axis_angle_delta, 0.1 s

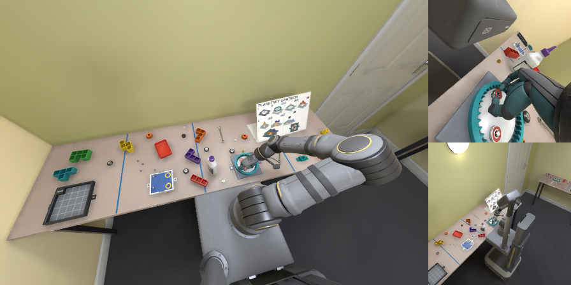R 277 -87 21, 2 3 -100, 3 100 3, 9, tips 15 24 91, 15 53 92, 6 38 53. Base. Camera 9 142 716, 55 -13 -82, -23 -97 0

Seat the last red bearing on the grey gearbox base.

position: -0.1 0.0 0.7; rotation: -0.86 0.51 0.00 1.6; gripper: 1.3; thumb: 0.0 -0.3 0.0; index: 0.0 0.2 0.0; middle: 0.0 0.0 0.0
base: 0.0 0.0 0.0
